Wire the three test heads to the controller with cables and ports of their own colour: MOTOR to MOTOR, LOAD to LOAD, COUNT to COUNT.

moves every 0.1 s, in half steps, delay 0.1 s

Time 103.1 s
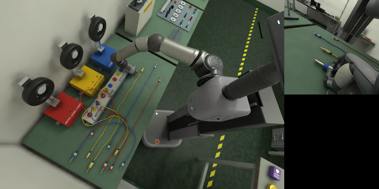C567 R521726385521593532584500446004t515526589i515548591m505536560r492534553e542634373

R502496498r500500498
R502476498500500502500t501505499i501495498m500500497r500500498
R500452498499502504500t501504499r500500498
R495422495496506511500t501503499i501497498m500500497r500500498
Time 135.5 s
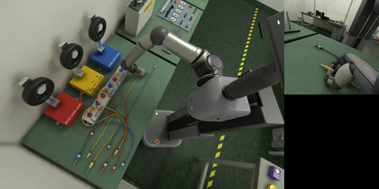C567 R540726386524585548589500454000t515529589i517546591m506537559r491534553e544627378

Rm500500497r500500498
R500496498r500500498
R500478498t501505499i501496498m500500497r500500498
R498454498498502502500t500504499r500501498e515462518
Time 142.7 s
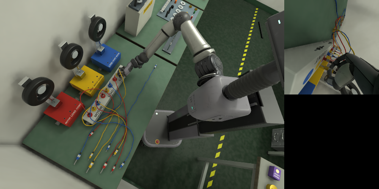C567 R493704367412546513482492402000t515529590i516547592m506538554r491536548e574623403

R500512500
hold
hold
Ri501495497
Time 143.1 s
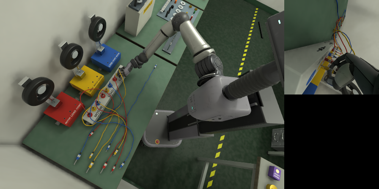C567 R493706367412547512483492402000t515529590i516547592m506538554r491536548e573624402

Rt500505498
Rt500506497i501494496r500500499
Rt501506497i501493496m500500499
R500502498502502498500t502508496i502492495
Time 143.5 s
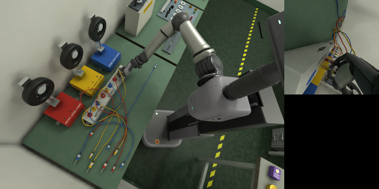C567 R493706367412547512483492402000t514530590i515547592m506538554r491536548e572624402

R500500498505502495500
R502498498507500491500t501508496e511492504
R502494500508500488500
R500490498508500488500t501505497i500494496
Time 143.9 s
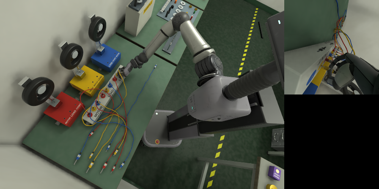C567 R493706367414549513482495402000t515530590i517547592m506538553r491536547e573623403

R502492498508500488500t501503499i499496498
R500494498507500491500
Rm500500501
Rr500500501
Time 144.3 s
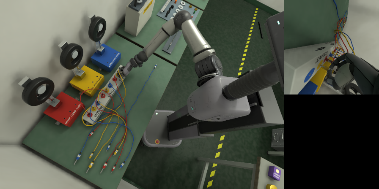C567 R493705367417553515482500402000t515529590i516547592m506538553r491536547e574622403

hold
hold
R504500497498500498500
R506502499496500499500
R506506499
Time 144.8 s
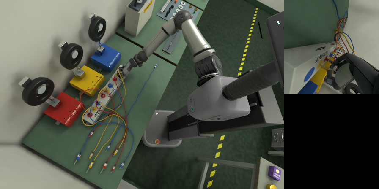C567 R493705367417554515482500402000t515529590i516547592m506538554r491536548e574621403

R504508499
hold
hold
Rt501505498i501496498
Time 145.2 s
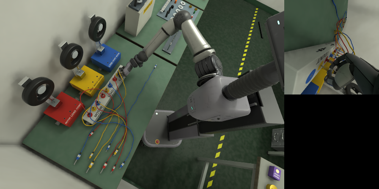C567 R494706367417554514482498402000t515529590i516547592m506538554r491536548e574621403

Ri501495497r500500499
Rt501506497i501494497m500500499
Rt502507496i501493496
Rt502509496i502492495
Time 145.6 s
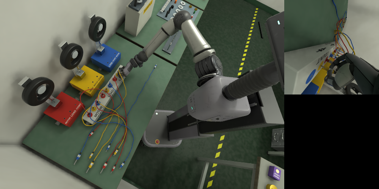C567 R494706367417554514482498402000t514529590i516547592m506538554r491536547e574622403

R500500498498500500500
R498496498496500501500
R498494500494500501500t501509496i498491495
R498492498t501508496i497493496
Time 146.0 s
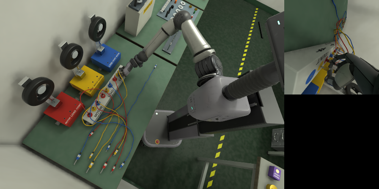C567 R494706367417554514482497402000t514529590i520546592m506538553r491536547e574622403

R498494498t501505498i498495497
Rt501504498
Ri501495497m500500501
hold
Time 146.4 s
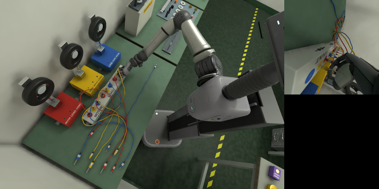C567 R493705367417554513482495402000t514529590i515547592m506538553r491536547e574621403

Ri501495498r500500501
hold
hold
hold
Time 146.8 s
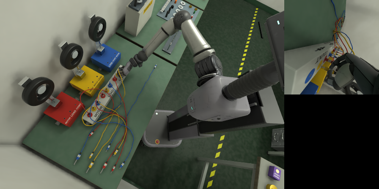C567 R493705367417554513482495402000t514529590i516547592m506538554r491536548e573621403

R499498496503500495500
R499498494505500491500
R497500494507498491500
R497504494507498491500
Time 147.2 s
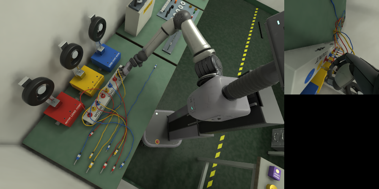C567 R493705367418556513482496402000t514529590i516547592m506538554r491536548e573621402

R497508496
R499510496
hold
R502504498
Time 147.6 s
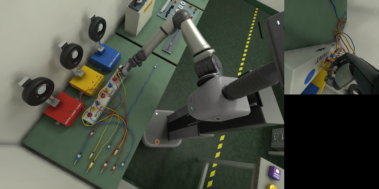C567 R493706367420558514483500402000t514529590i516547592m506538554r491536548e571620401

Ri501495497
hold
hold
hold
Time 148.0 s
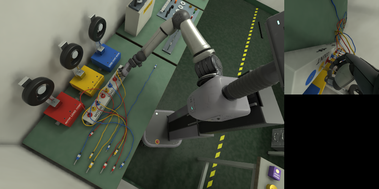C567 R493707367420558514483500402000t514529590i516547592m506538554r491536548e571620401

hold
R502508500t501508497i501492495m500500501
R504516501t502512494i502488492
R504522501t503514493i503487491m499500500
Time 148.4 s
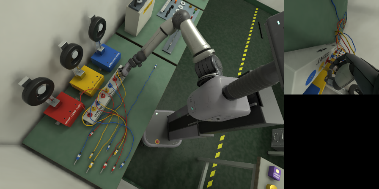C567 R493707367420558514483500402000t514529590i515547592m506538554r491536548e571620401

R505528503t504516491i504484489m500500499r500500499
R503530504t504519489i504482486
R503532504t505521486i505480484m500500499
R503528504t506523484i506478481
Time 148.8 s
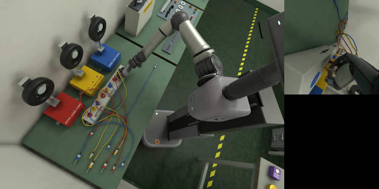C567 R493710367420558514483500402000t512530590i515547592m506538554r491536547e569622401

R502522502t507525482i506476479
R502506500t508526481i507475477
R502496498
R502494498
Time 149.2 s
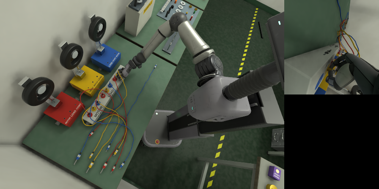C567 R493712367420558514483499402000t511531590i515547592m505538553r491536547e568623400

hold
hold
hold
hold
Rt503514491i503485490
